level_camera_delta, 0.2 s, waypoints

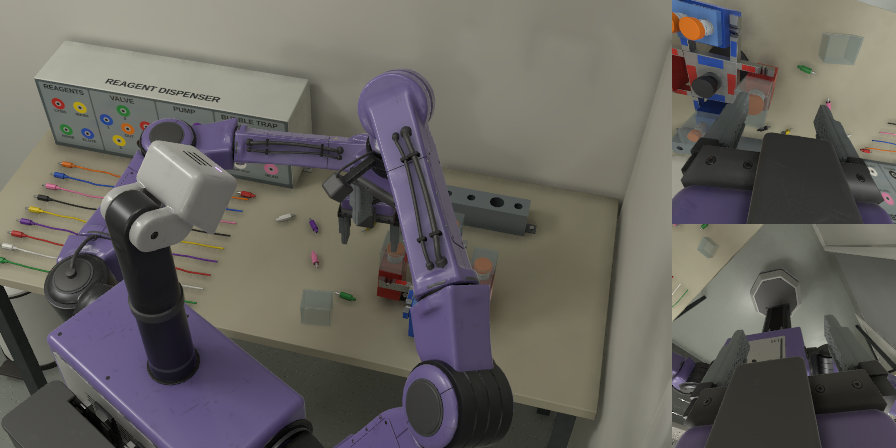R 55 854 797, 0 100 0, 74 0 -68, 94. L 37 1230 1130, 1 100 1, -97 1 24, 82. Base. Camera 1414, -2 72 69, 100 2 0

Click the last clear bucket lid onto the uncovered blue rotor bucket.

R499500500500500500500 L430497474499492501500 B500500500
